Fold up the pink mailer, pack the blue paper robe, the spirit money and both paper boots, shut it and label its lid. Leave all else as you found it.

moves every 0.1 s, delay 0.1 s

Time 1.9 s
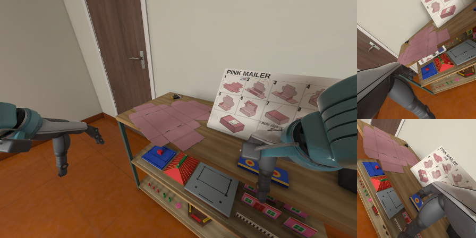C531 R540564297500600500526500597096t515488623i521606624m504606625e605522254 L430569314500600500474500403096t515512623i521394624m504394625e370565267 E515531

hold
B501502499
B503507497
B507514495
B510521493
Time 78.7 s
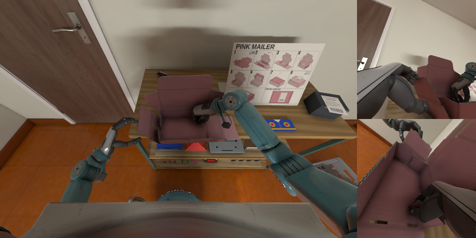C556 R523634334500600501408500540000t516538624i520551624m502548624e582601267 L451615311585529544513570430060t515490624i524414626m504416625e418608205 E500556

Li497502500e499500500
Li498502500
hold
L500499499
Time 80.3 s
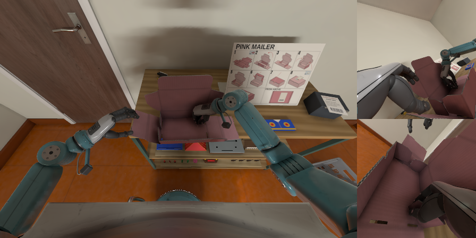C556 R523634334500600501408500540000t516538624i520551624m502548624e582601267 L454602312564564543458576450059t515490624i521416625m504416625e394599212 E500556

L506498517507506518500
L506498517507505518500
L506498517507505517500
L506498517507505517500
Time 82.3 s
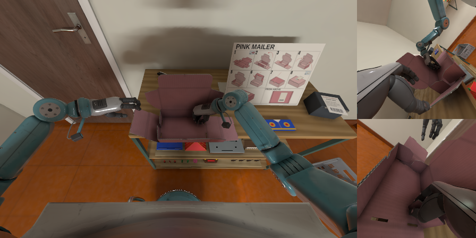C556 R523634334500600501408499540000t516538624i520551624m502548624e582601267 L448603325541583537415549482059t515490624i521416625m504416625e380587242 E500556

L468517496490515494500
L472521496490514494500
L479531496490513494500
L488540496490512494500
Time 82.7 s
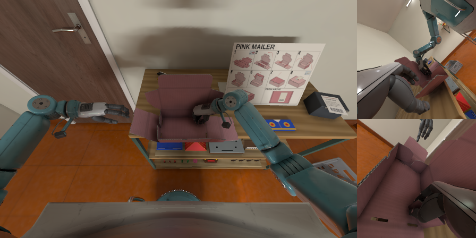C556 R523634334500600501408500540000t516538624i520551624m502548624e582601267 L436611322553583516417555492059t515490624i521416625m504416625e380587245 E500556

L506542497493509494500
L520537498496504495500
L517523498498501497500
hold
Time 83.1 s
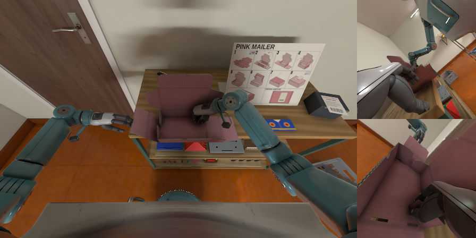C556 R523634334500600501408500540000t516539624i520551624m502548624e582601267 L439626320562579503421562496059t515490624i521416625m504417625e388593252 E500556

hold
L500501501
hold
R499509498497499500500
R499509499494499500500
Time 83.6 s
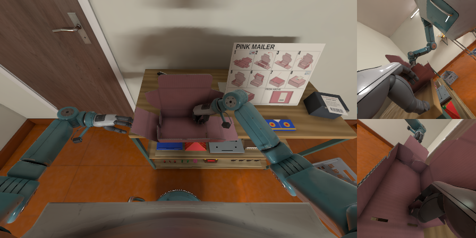C556 R523634334500600501408500540000t516538624i520551624m502548624e582601267 L440627320562579503422562496059t515490624i521416625m504417625e389594252 E500556

R499509499492500500500
R500509499492500499500
R500509499493500499500
hold
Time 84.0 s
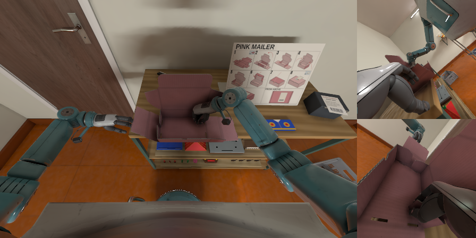C556 R523634334500600493408503539000t516538624i520551624m502547623e580599271 L440627320562579503422562496059t515490624i521416625m504417625e389594252 E500556

R499509499497500500500
hold
hold
L500500501e504503500
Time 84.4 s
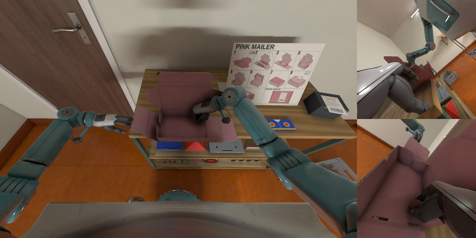C556 R523634334500600492408503539000t516538624i520551624m502547623e580599271 L440627320562579503422562496059t515490624i521416625m504417625e389594252 E500556

R500509498 Le511509500
Le517514500
L500501501e519515501
Le520514502
